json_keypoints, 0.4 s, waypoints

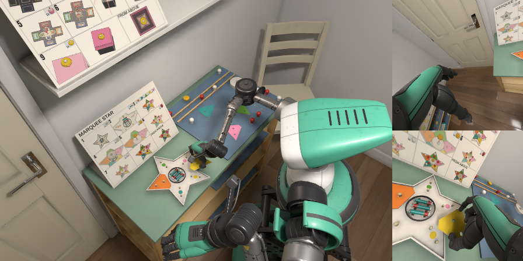R 482 -92 65, 5 7 -100, 69 -72 -2, 40, tips 15 10 116, 15 86 118, 6 45 65, -10 42 57, -22 41 52. L 382 371 427, 0 0 -100, -99 -16 0, 96, tips 15 12 123, 21 -106 124, 4 -106 125, -13 -107 122, -28 -104 102. Base. Camera 316 587 1158, 15 -61 -78, -97 -24 0
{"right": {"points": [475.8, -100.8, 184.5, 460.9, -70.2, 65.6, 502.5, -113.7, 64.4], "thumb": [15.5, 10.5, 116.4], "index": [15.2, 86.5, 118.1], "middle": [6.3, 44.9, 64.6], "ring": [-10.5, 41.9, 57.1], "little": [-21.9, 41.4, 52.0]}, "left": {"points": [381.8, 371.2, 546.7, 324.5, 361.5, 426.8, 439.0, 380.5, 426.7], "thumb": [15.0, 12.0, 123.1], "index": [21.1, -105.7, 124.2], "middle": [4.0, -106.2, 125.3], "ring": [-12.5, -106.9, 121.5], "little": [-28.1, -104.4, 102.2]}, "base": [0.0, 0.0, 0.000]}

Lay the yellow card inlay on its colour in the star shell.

{"right": {"points": [479.2, -53.2, 163.9, 472.3, -26.0, 45.1, 501.7, -59.6, 44.1], "thumb": [15.1, 15.4, 115.4], "index": [15.7, 78.7, 117.6], "middle": [6.3, 45.0, 64.6], "ring": [-10.7, 42.1, 57.0], "little": [-21.5, 41.4, 51.9]}, "left": {"points": [381.5, 371.2, 546.9, 324.3, 361.3, 427.0, 438.7, 380.4, 426.8]}, "base": [0.0, 0.2, 0.001]}
